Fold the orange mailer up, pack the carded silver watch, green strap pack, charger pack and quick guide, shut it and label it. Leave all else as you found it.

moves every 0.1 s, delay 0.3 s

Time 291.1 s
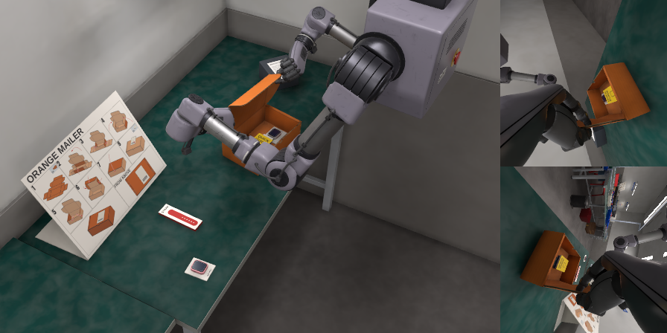C545 R526786639416552485521505402000t514540623i521552624m505544569r489540561l473537556e626763623 L481786584497551586400495499000t515462623i521449624m505456569r489460562l473462556e529761503

R501501486495516506500i499491496m500500497r500501498l500501498 L514501503507485496500i499508497m500500497r500499498l500499498
R499501486495516506500 L513502504507485495500
R498501487494515505500 L512502505507485494500m500499498r500499498l500499499
R497501488492515505500t503517494m500501499r500501499l500501499 L512501505506485493500
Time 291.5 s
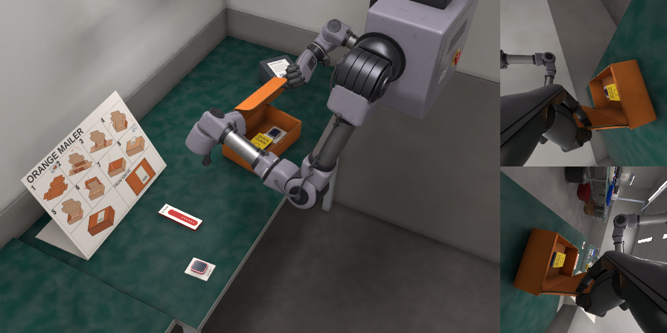C545 R528787634411545503497501400000t514537624i521548623m505544566r488541558l473538554e638765612 L486786583479545587403499476000t514464623i520453623m505456565r488459558l473462553e541765493

R496501488491515505500 L511501506506485493500
R496501488491514505500 L511502507506486492500t503484494r500499499l500499499
R493501487491513504500i499490495r500501500l500501499 L511502510506488493500
R491501485491512504500 L513502512505490493500
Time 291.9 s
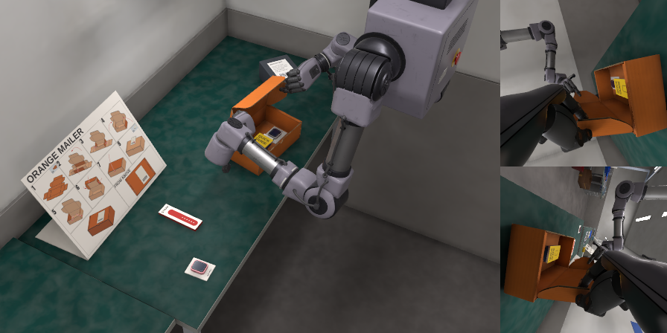C545 R528787630410540519476490404000t514538624i521550624m505544563r488542556l473539552e643766599 L490787584464540584411511456000t514464623i521452624m505455563r488458556l472461552e553766489

R500506484493509503500 L516507503504492494500t503486495i499510495
R510512484493506503500 L519513493505494494500
R516519483493502506500 L520520488507498495500
R516522486495498508500 L517523487509502496500
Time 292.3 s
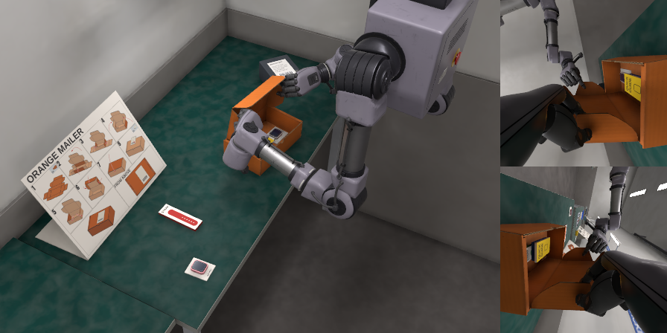C545 R526788625413538530459477412000t514538624i521551624m505545563r488543556l472540551e643765585 L494787587454539580421523443000t514464623i521451624m505455563r488457555l472460551e564767490

R514523490496496507500 L512525488507503497500
R512525492496496504500t507516494i499488494 L510527489505504497500
R511526493496496501500 L509528491502504497500
R509524495497496500500t505512496i499490496 L507526493500503497500t505490497i499508496
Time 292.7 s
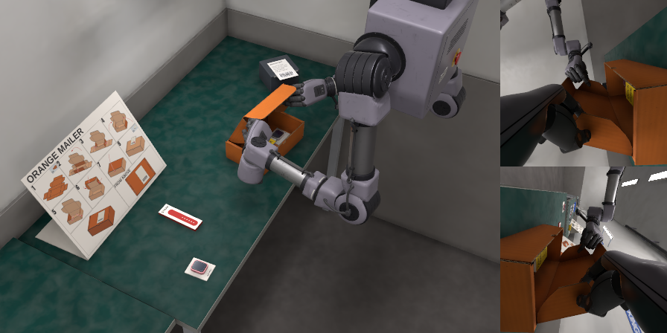C545 R533796619410532529460466415000t512538623i521551624m505545563r488543556l472540551e651763587 L501796581454533583424534444000t511463623i521451624m505455563r488457555l472460551e566765482

R506515497t501503499i500496499 L504517495500502498500t502497500i500503499
R503504499t499499501i500499500 L501506497t500501500i500501500
R500498501t499498500i500500499 L499500498t500501500i500499500
R500497502t500499500i500501500 L498499499500501501500t500501500
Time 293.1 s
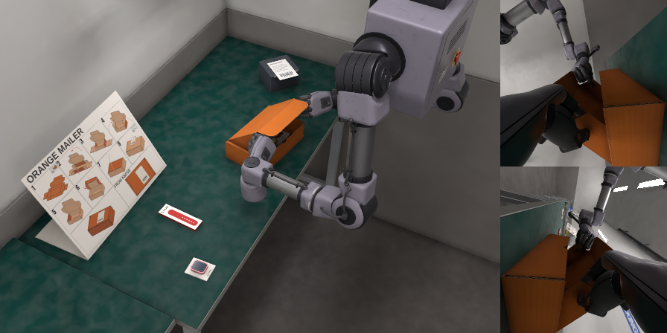C545 R536805618409532525463462415000t512539623i521552625m505545563r488543556l472540551e653763591 L504804578457532585424538447000t511462622i521450624m505455563r488457555l472460551e564765480

R500497502500500501500t500499500i500502500 L498498499t501501500i500498500
R501498502t501498500i500504500 L498497499t501503500i500497500
R501498502t502493500i501508500m500499503r500499503l500499502 L498497498t502508500i501490500m500501503r500501503l500501502
R503497502t504490500i501510501m500499507r500499505l501498505 L499497497t503509501i501489501m500501507r500501505l501502505
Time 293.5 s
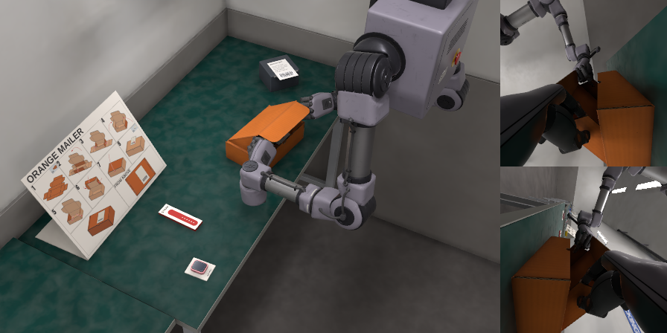C545 R537804618408532524464462415000t511536624i521553625m505545563r488543556l472540551e653763592 L504804577458532585423538448000t510465623i521449624m505455563r488457555l472460551e563765480

R511494499500500499500t505491500i501508501m500498507r500499505l501498506 L503494489499500499500t503506501i501490501m500502507r500501506l501502506
R522491495498500497500t502497501m500500506r500499505l500499505 L509492479498500497500t502502501m500500506r500501506l500501505
R531490490495500494500t500501500i500502500m500500504r500499504l500500504 L517491472495500494500t501499501m500500505r500501505l500500503
R532491488494500492500m500501503r500499504 L519491472494500492500r500501504l500500502
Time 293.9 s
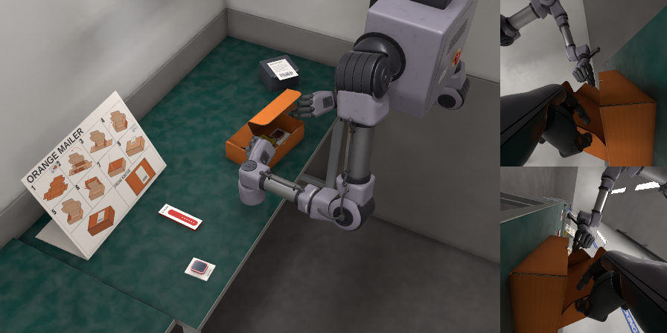C545 R538803619408531524464462415010t514528624i522562625m505543568r488542560l473538554e656762593 L503803576458532585423538448010t513473623i522439625m505457568r488458559l473462554e563764477

R522494491495500494500t500502500 L513493481496500494500
R510497495m500500501 L506497491498500497500l500500501
L501498498
R500499501500500500500
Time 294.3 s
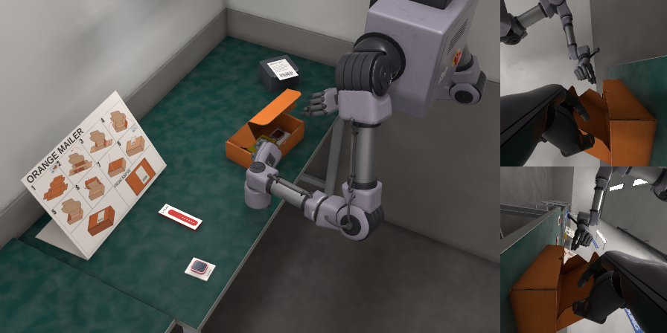C545 R550799615412541522461459417012t515527624i522565625m505544573r489541565l473538559e668756592 L510799565462541583427541446012t514473624i522435625m505457574r489460566l473462559e566759464

hold
R500500500
R500499502500500499500t500498500i500502500 L501498500500500499500
R502494513496498494500t500494500i500506500 L510489500497500493500
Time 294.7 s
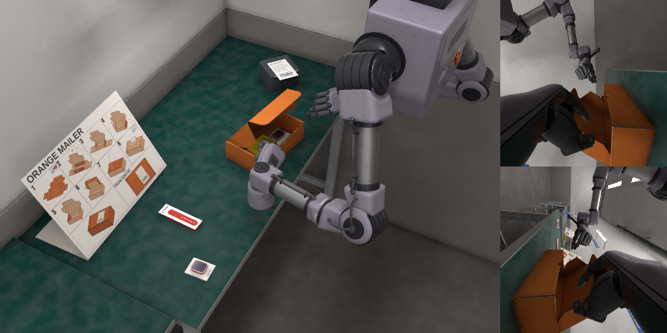C545 R552799614412543521460459418011t515528624i522565625m505543574r489540566l473538559e669755592 L510799564462543582427541445011t514473625i522435625m505457574r489460566l473462559e567758462

R503488525493496488500t500491500i501509500 L519479499494501487500
R503485533491496485500t500489500i501510500 L523473501493501484500
R501486533491496484500t500489500i501511500 L520474501494500483500t500502500i500497501
R494489531491496485500t500489500i501511500 L514478503495499482500t501505500i501494501
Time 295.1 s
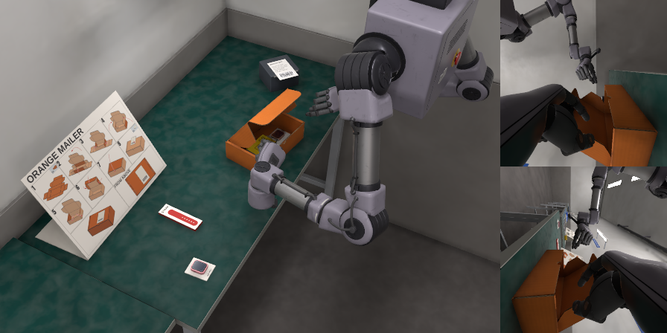C545 R552798617414548518459458419017t515524624i522569625m505543574r489540566l473538559e671754599 L513796563465548581430544444011t515473625i522435625m505457574r489460566l473462559e569757460

R485493528491496485500t500490500i501510500 L507483507496498482500t501509500i501491500
R475498526491497485500 L502484509496497482500t500510500i501490500
R468502525491497485500 L500486509497497483500t500508500i501492500
R465504524491496485500 L501487509497497483500
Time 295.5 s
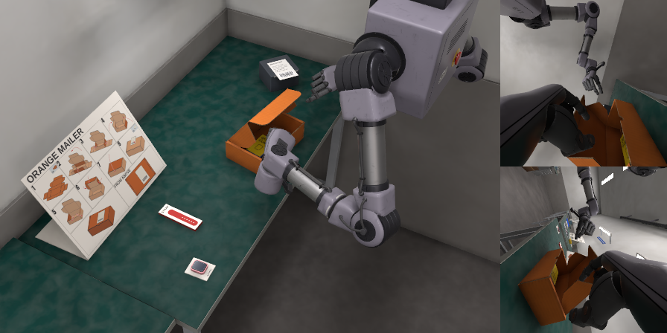C545 R552793630427568505455457422038t515510624i524583625m505543574r489540566l473538559e666753617 L521787564479562576443555439017t515476625i522431626m505457574r489460566l473462559e573756460

R464504522491496485500 L501487510497497482500
R461507517490496485500 L501487510497497482500
R457512509490496486500 L500487509497497482500
R454517500490496488500 L500487509497497482500
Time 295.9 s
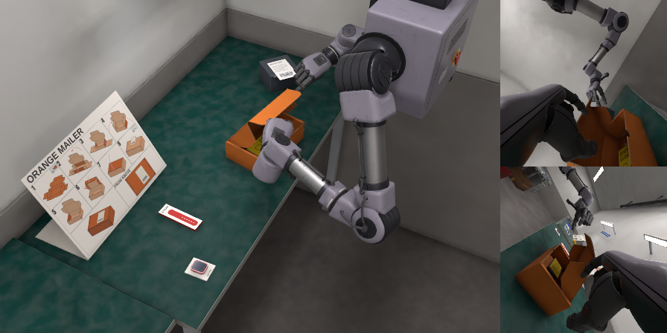C545 R539795640443582491450457425044t515506624i524587625m505543574r489540566l473538559e641761623 L522781568492569572461564434031t515485625i523422626m505457574r489460566l473462559e574759466

R453520493491496489500 L500487510497497482500
R453522488492496490500 L501487510497497482500
R456522484492497491500 L501487509497497483500
R462523476494498495500 L500487509497497482500
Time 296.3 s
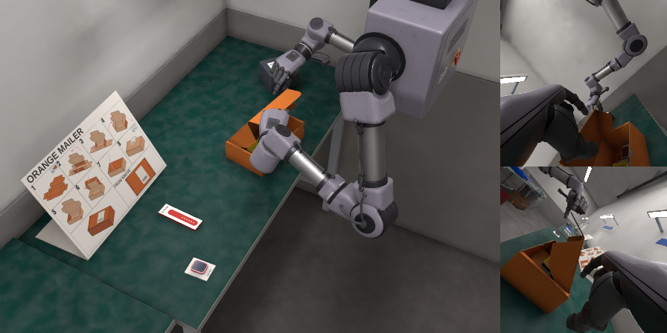C545 R522801643460588474446455429045t515506624i524587625m505543574r489540566l473538559e609761624 L523776572508573568482568429031t515485625i523421626m505457574r489460566l473462559e575762473

R470524469496499499500 L500488510497497483500
R474526463498500501500 L497489513497497484500
R476523465499500501500 L493491518498497486500
R484514478499500501500 L486494523499498492500
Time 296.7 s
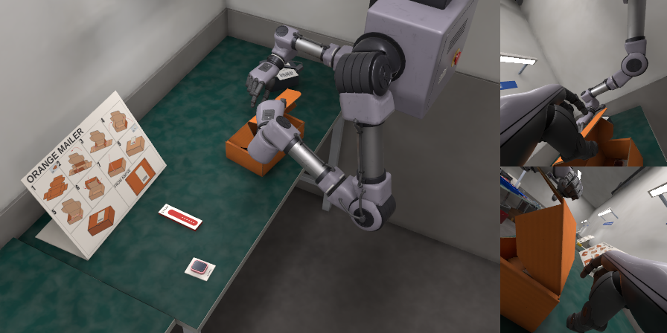C545 R505810634470588463445452431045t515506624i524587625m505543574r489540566l473538559e588755622 L524770576524572566503567426031t515485625i523421626m505457574r489460566l473462559e575764480

R495505493 L482499524
R506504497 L480504523500500500500
R511506494 L482508517
R508504494 L490513507
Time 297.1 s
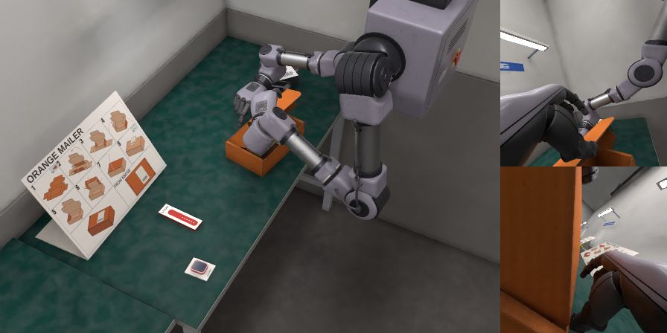C545 R496818622469586460446450432045t515506624i524587625m505543574r489540566l473538559e580752619 L520767584533569565516563424031t515485625i523421626m505457574r489460566l473462559e572767494

L497517501
L502520498
L502520498
L502520498
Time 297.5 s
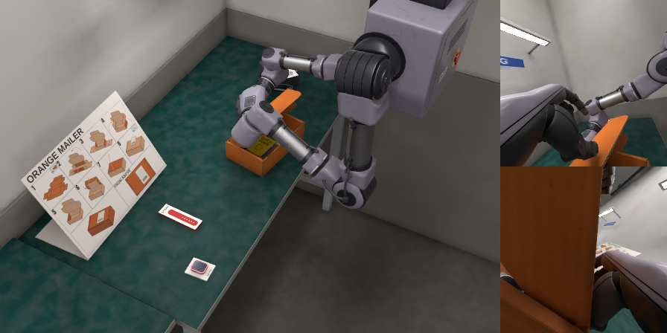C545 R499819620469587461446450432045t515506624i524587625m505543574r489540566l473538559e583755617 L514771589533569564516563424031t515485625i523421626m505457574r489460566l473462559e568768499

L502520499t499502500
L501521500
L500520501
R500500500i500500501 L498520502500500500500t498502500
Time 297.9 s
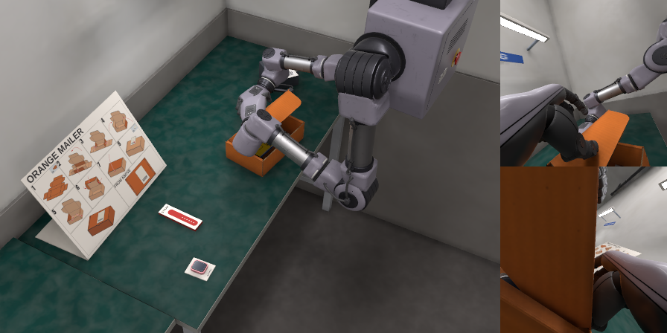C545 R499819620469587461446450432045t515506624i524587625m505543574r489540566l473538559e583754617 L515779589533569564516563424030t516484624i523421626m505457574r489460566l473462559e569767497

L497520503t497502500
L499520502
Ri500499500 L501519499t496501500
L503519497t495501500
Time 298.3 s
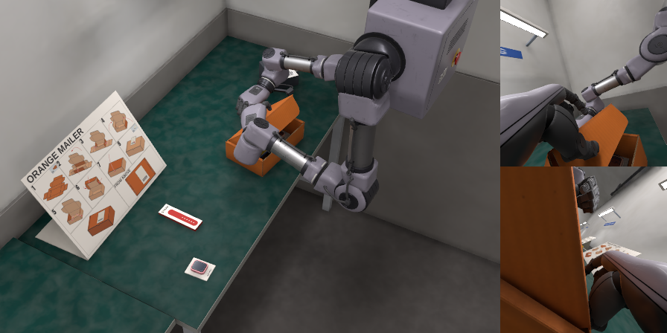C545 R499819620469587461446450432045t515505624i524588626m505543574r489540566l473538559e583754617 L515788589533569564516563424031t517486624i523421626m505457574r489460566l473462559e568768497

L504520497m500499500
L504521497
Ri500499499 L503519498t495501499
L501512499t495500499m500500501
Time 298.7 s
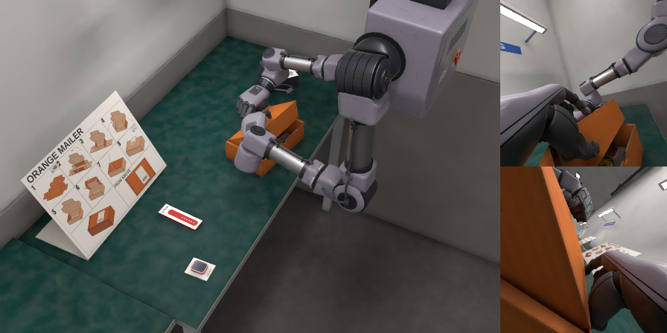C545 R499819620469586461446450432045t515505624i524587626m505543574r489540566l473538559e583754617 L516797588533569564516563424032t516486625i523421626m505457574r489460566l473462559e568767496

hold
hold
Lt496499500
L499500500m500501500
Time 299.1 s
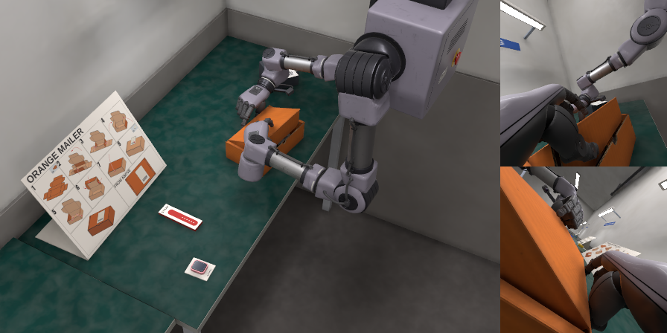C545 R499819620469587461446450432045t515505624i524587625m505543574r489540566l473538559e583754617 L517802587533569564516563424033t515487624i523421626m505456574r489460566l473462559e568767495

L503501497t496498500r500501500
Ri500500501 L508502493
L511502491
L511504491t498497500
L508510494
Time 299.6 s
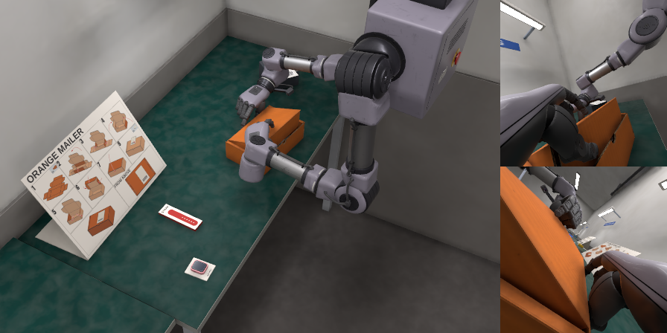C545 R499819621469587461446450432045t515505624i524587625m505543574r489540566l473538559e583754617 L519802586533569564516563424033t514488624i523421626m505457575r489460566l473462559e570767494

L504516497t502499500
L502520499t503502500
L504524500t502509501m500499500
L505526501t499516503
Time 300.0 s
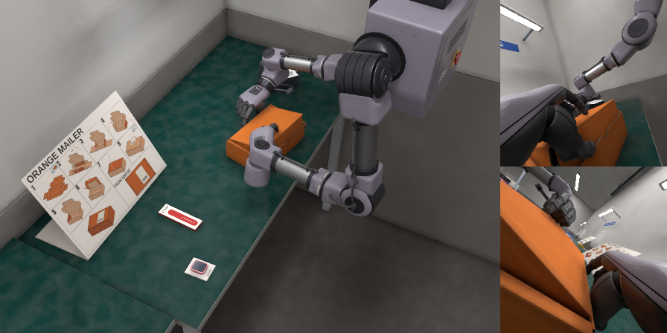C545 R499819620469586461446450432045t515505624i524587626m505543574r489540566l473538559e583754617 L521805584533569564515563424023t513477623i523421626m505457575r489460566l473462559e571767492

L505528502t497525505
Ri500501499 L506523504t493535506
Lt493524502
Lt498501500r500500501
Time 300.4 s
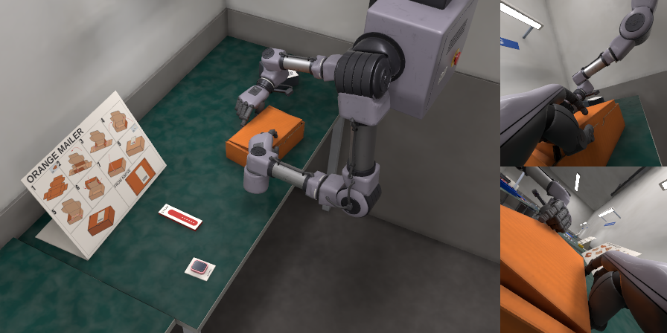C545 R499819620469586461446450432044t515505624i524587626m505543574r489540566l473538559e583754617 L521812582533570564515563424018t520471623i523421626m505456574r489460566l473462559e569767492

Lt500493500
Lt501492500l500501502
hold
Lr500500502
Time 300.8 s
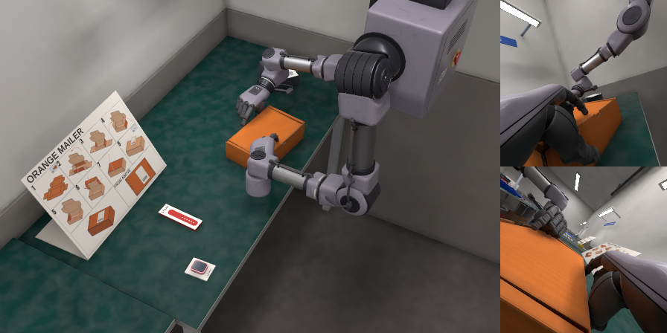C545 R499819620469586461446450432045t515505624i524587625m505543574r489540566l473538559e583755617 L521814584532570564515563424036t514490625i523421626m505456575r489460565l473462558e569767493

hold
R501499502i500501501 L502501500
R503490515500501500500 L503491497
R507480529501501500500 L504479494
R515476532502502499500i500499500 L500469492r500500499
R522475529502503498500 L495465489l500500499
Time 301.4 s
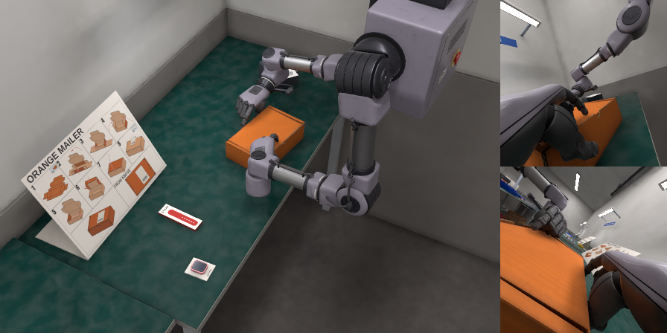C545 R499818623469586461446450433045t515505624i524588626m505543574r489540566l473538559e584755618 L522813583532570564515563424032t515486625i523421626m505456575r489460567l473463560e570767492

R526476524502504497500 L489462486
R527475525502504497500 L486463485
R525476524502503498500 L490476491
R522479522502503498500 L496491497
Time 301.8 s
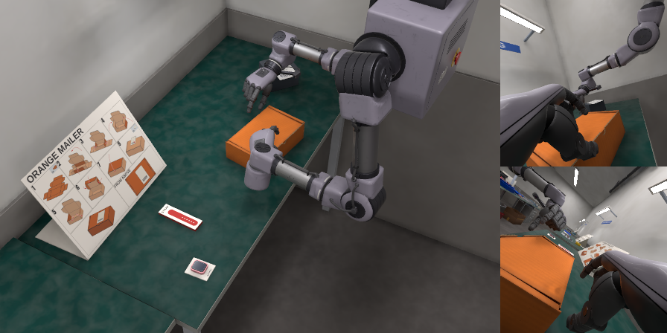C545 R508807635469589465442454433045t515505624i524587626m505543574r489540566l473538559e595758621 L520799578533569564515563424032t515486625i523421626m505456575r489460566l473463560e571766485

R517486515
R508494507
R501498502500500500500 L499500500
hold
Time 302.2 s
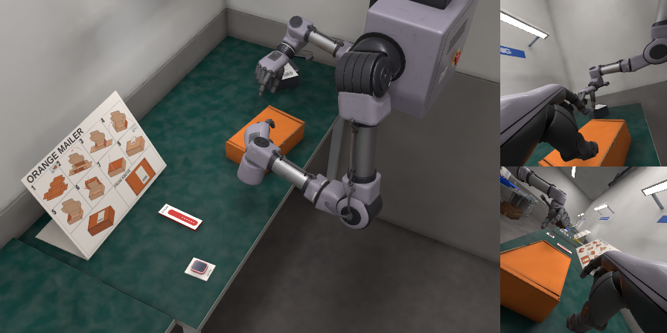C545 R517798644471591469437458434045t515505624i524587626m505543574r489540566l473538559e605760626 L518793576533569564516563424032t515486625i523421626m505456575r489460566l473463559e568765480

R500500500
hold
hold
hold
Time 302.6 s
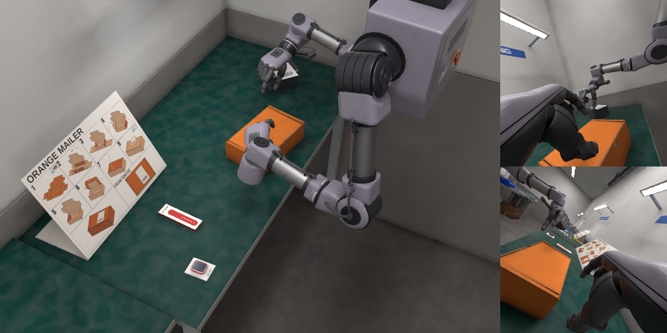C545 R518798645471591469437458434045t515505624i524587626m505543574r489540566l473538559e606760626 L517793576533569564516563424032t515486625i523421626m505456574r489460566l473463559e568765480

L500500499
hold
hold
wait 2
Rt500498500i500503500m500500504
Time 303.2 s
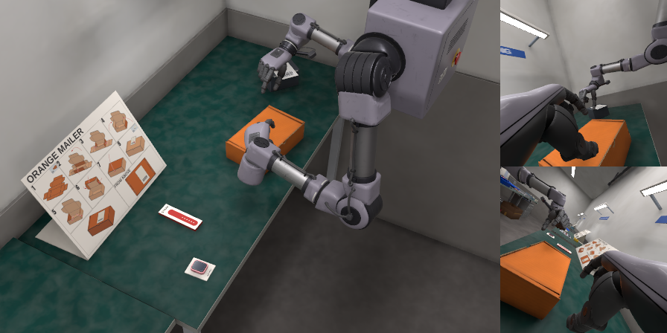C545 R518798645471591469437458434045t515505624i524587626m505543574r489540566l473538559e606760626 L517793576533569564516563424032t515486625i523421626m505456574r489460566l473463559e568765480

Rt500493500i501509500m500502520
Rt500487500i501514500m500522542
Rt501485499i501514499m500555544
Ri501509498m500553527
Rm500538507
Rm500516500
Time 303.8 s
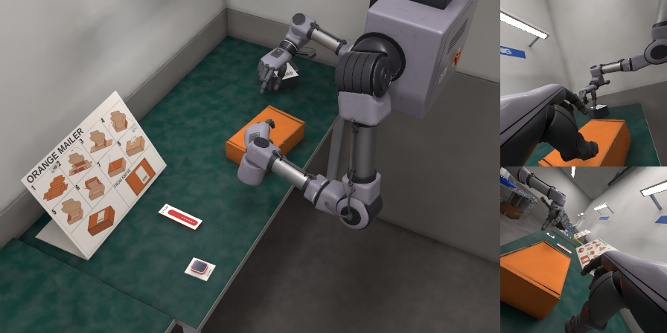C545 R518798645471591469438458434067t514495625i525600626m505555609r489540566l473538559e606760626 L517793576533569564516563424032t515486625i523421626m505456575r489460566l473463559e568765480

hold
hold
hold
B497505506
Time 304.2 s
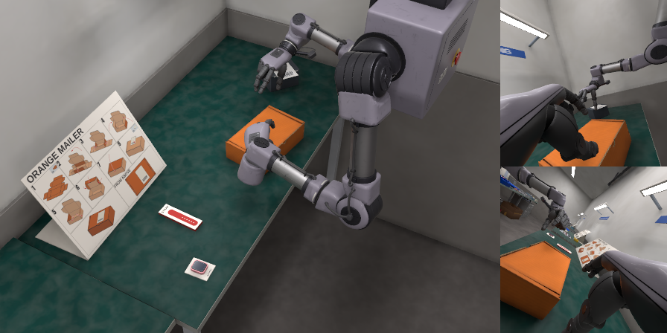C545 R518798645471591469438458434096t515488623i526604625m505605626r489540566l473538559e606760626 L517793576533569564516563424032t515486625i523421626m505456574r489460566l473463559e568765480

B491514520
R499501497 B483527537
B476538552
B471546562
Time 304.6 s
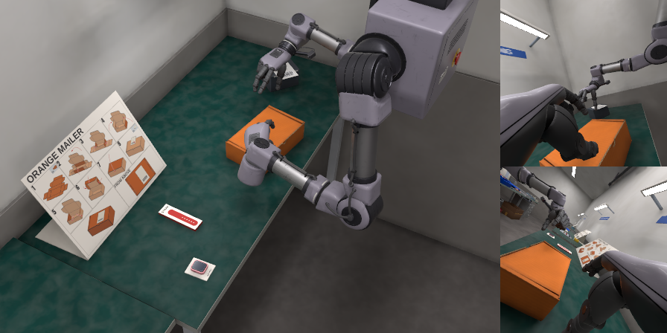C545 R515798641471591469439458433096t515488623i526604625m505606626r489540566l473538559e604760623 L517792572532569565517564425032t515486625i523421626m505456575r489460566l473463559e569765477

B468549568
B468548568
B470545564
B475538553
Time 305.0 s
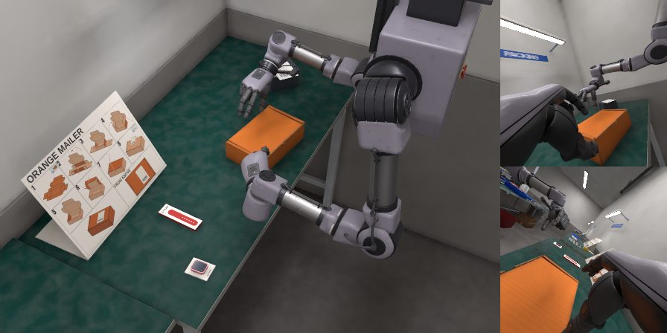C545 R500798602477590464451457424096t515488623i526604625m505606626r489540566l473538559e590760601 L513793535520569569530563429032t515486625i523421626m505456575r489460566l473463559e581765451

B482527538
B491514520
hold
hold
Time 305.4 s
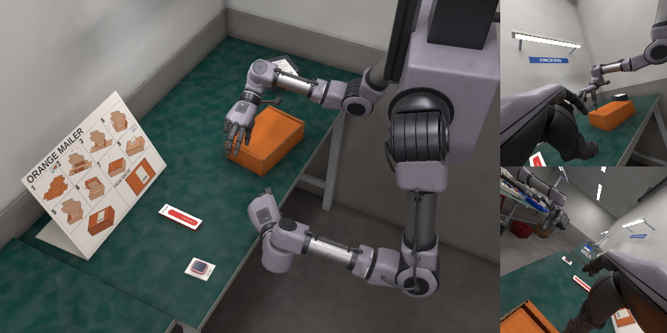C545 R492798565483590461464457417096t515488623i526604625m505606626r489540566l473538559e581760579 L516793500509569572541563434032t515486625i523421626m505456575r489460566l473463559e596765429

hold
hold
hold
hold
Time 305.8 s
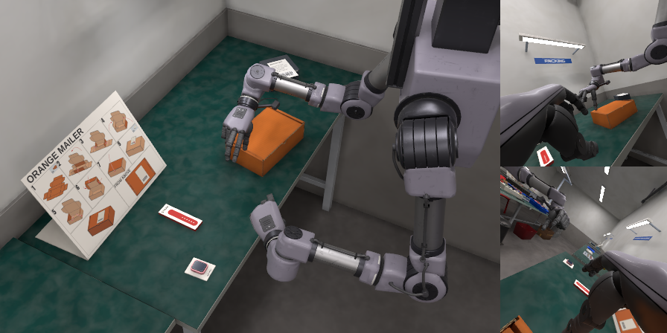C545 R492798565484591461465458416096t515488623i526604625m505606626r489540566l473538559e581760578 L516793500508569572541563435032t515486625i523421626m505456575r489460566l473463559e597765428

hold
hold
hold
hold
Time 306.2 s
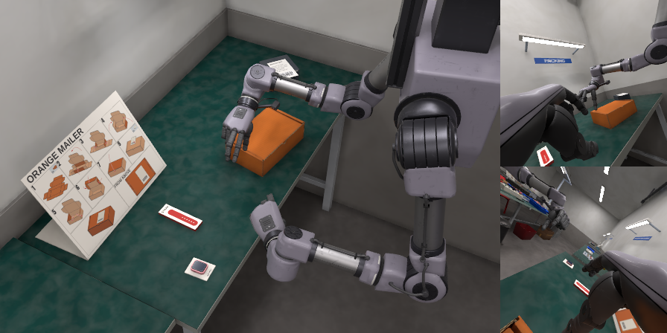C545 R492798564484591461465458417096t515488623i526604625m505606626r489540566l473538559e580760578 L516793500508569572542563435032t515486625i523421626m505456575r489460566l473463559e597765428

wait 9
R505482499
R511464498
R514455498
R514457497
R512455496
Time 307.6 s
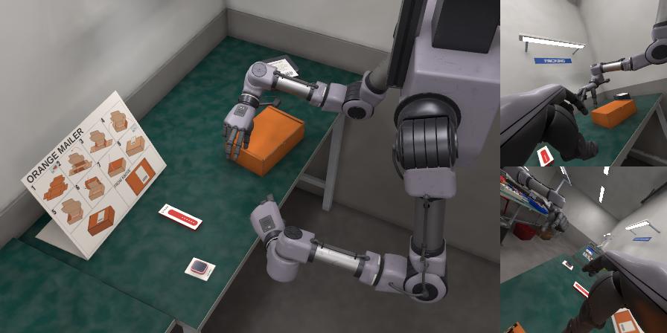C545 R494791564483591461465458416096t515488623i526604625m505606626r489540566l473538559e583760579 L516793500508569572542563435032t515486625i523421626m505456575r489460566l473463559e597765428

R513455497
R513458498
R511463498
R507475498
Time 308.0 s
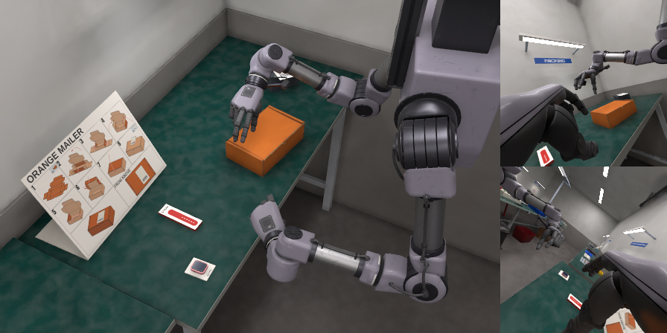C545 R499772562483591461465458416096t515488623i526604625m505606626r489540566l473538559e588760584 L516793500508569572542563435032t515486625i523421626m505456575r489460566l473463559e597765428

R503488499
hold
R500499500
hold
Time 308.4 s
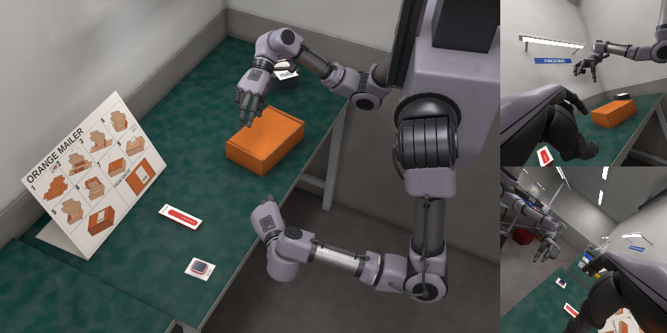C545 R503761562483591461465458416096t515488623i526604625m505606626r489540566l473538559e589759588 L516793500508569572542563435032t515486625i523421626m505456575r489460566l473463559e597765428

hold
hold
hold
hold
R500500501
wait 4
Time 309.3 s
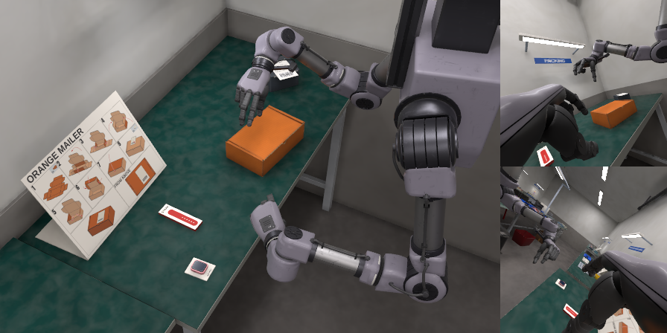C545 R503761562484591461465458417096t515488623i526604625m505606626r489540566l473538559e589759589 L516793500508569572542563435032t515486625i523421626m505456575r489460566l473463559e597765428

hold
R500501502500501499500
R500503506501504496500
R500506510502507493500
R500508514503511491500
R500510519504514488500
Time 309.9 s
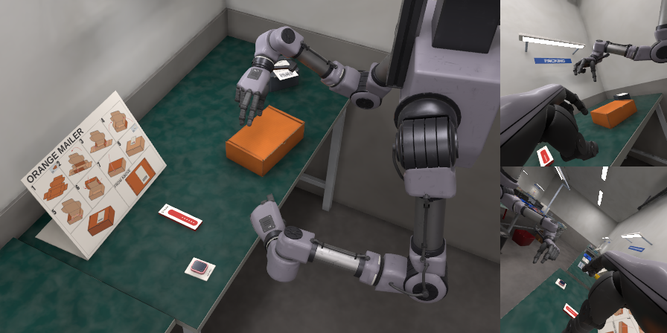C545 R503761562484591461464458417096t515488623i526604625m505606626r489540566l473538559e589758589 L516793500508569572542563435032t515486625i523421626m505456575r489460566l473463559e597765428

R501511524505518486500
R501512528505521485500
R502512532505525484500
R502512536506529483500
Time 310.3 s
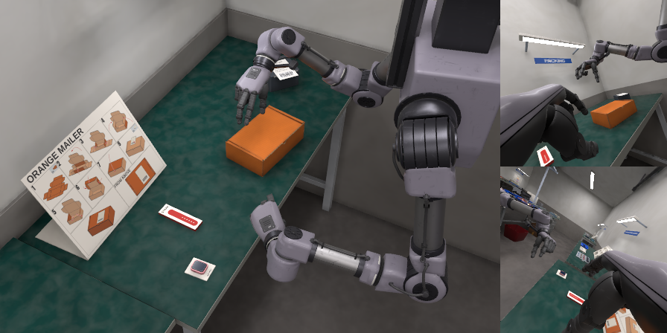C545 R503765570492594467444469423096t515488623i526604625m505606626r489540566l473538559e591758591 L516793500508569572542563435032t515486625i523421626m505456575r489460566l473463559e597765428

R503510541506532483500
R504508544506535484500
R505506549506539486500
R506503550507541490500
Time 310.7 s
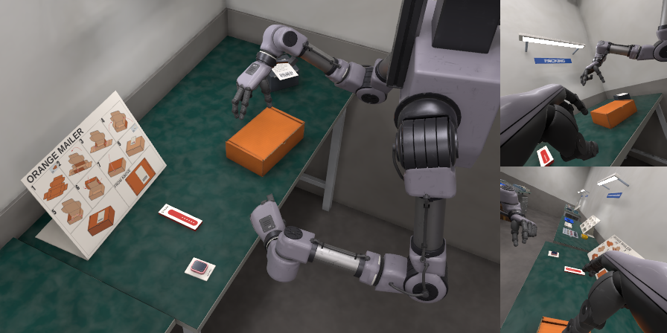C545 R504770584504597475414491449096t515488623i526604625m505606626r489540566l473538559e595757595 L516793500508569572542563435032t515486625i523421626m505456575r489460566l473463559e597765428

R507499552507543493500
R508494555507545496500
R508489557508547500500
R510483557509546505500
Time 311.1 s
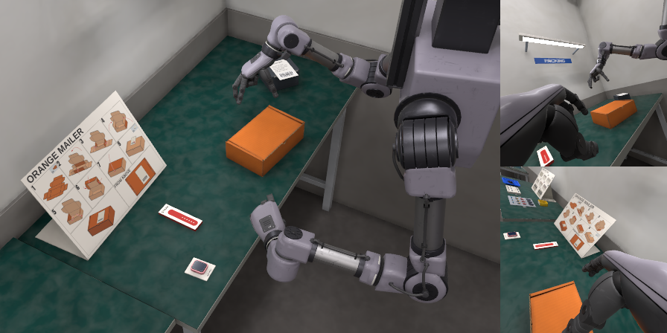C545 R507772604509597478401510504096t515488623i526604625m505606626r489540566l473538559e600755600 L516793500508569572542563435032t515486625i523421626m505456575r489460566l473463559e597765428

R512479556510545509500
R514476555512543513500
R517474553514541516500
R522473552517538519500
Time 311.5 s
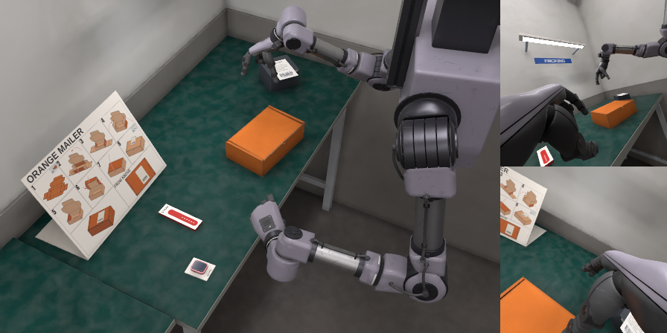C545 R510766629494599487425504567096t515488623i526604625m505606626r489540566l473538559e606752605 L516793500508569572542563435032t515486625i523421626m505456575r489460566l473463559e597765428

R526475547520532519500
R528480540523525516500
R529488531524518512500
R529496523524512507500
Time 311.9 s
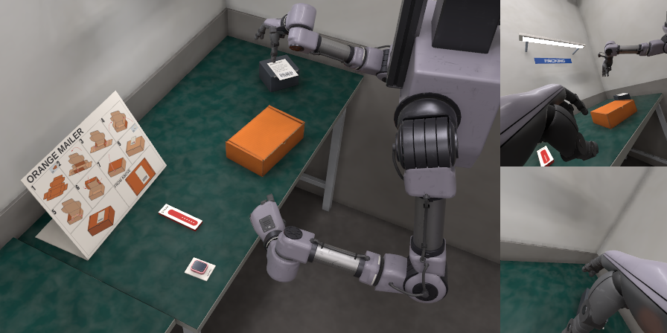C545 R518755652470594518476475594096t515488623i526604625m505606626r489540566l473538559e614749609 L516793500508569572542563435032t515486625i523421626m505456575r489460566l473463559e597765428

R527503515524505502500
R524509508522501497500
R522513503520498494500
R519515499518495493500
